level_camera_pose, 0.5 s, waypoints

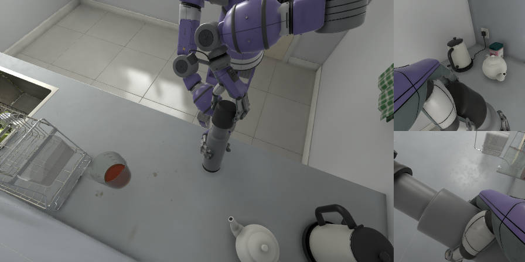R 96 665 285, 28 -33 -90, -96 -15 -25, 50, tips 15 13 126, 19 80 124, 3 75 125, -14 79 122. L 101 514 350, -10 95 -28, -81 8 57, 65, tips 16 -7 124, 23 -86 125, 5 -87 125, -12 -81 121. Camera 835, 2 88 48, 100 -2 0
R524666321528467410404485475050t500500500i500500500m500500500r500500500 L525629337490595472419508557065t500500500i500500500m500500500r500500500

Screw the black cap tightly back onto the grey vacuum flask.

R524666321528467410404485475035t502546490i501466492m501480493r501489498 L525628338491596472418509557049t506437476i497537491m500520495r502508499
